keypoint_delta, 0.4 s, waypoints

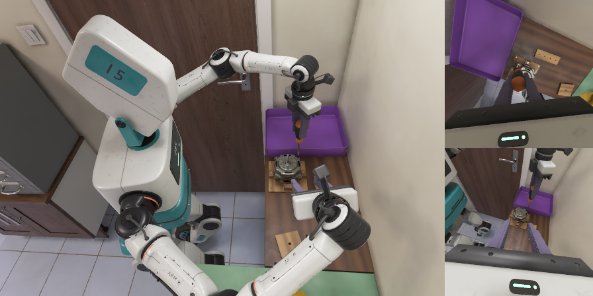R 125 646 408, -7 63 77, 100 0 8, 50. L 163 740 683, 0 100 0, 42 0 -91, 29. Base. Camera 970, -11 75 65, 99 15 0

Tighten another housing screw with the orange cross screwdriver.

R500501499500500501500500501 L501504502470500525527500472 B500500500
